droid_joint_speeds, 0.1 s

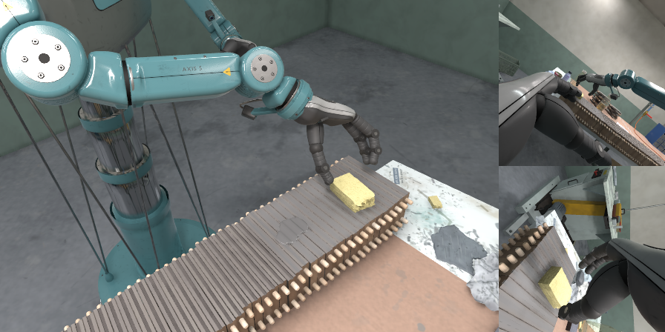R joints 28 23 -43 71 0 -39 -2, 567 -238 937, 36 -45 -81, 79 61 2, 70, tips 15 5 124, 21 89 126, 4 89 125. L joints 10 32 -55 65 -10 53 114, 308 73 967, -23 -97 -7, -96 24 -12, 96, tips 15 12 123, 21 -106 124, 4 -106 125. Torso joints 518. Camera 515 -762 1377, -17 75 -64, 99 15 -9

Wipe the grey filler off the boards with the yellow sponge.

[-0.01, 0.00, 0.00, 0.01, 0.00, 0.00, 0.00, 0.27, 0.000, 0.000, 0.000, 0.000, 0.000, 0.000, 0.000, 0.000, 0.000, 0.00, 0.00, 0.00, 0.00, 0.00, 0.00, 0.00, 0.00, 0.000, 0.000, 0.000, 0.000, 0.000, 0.000, 0.000, 0.000, 0.000, 0.000]
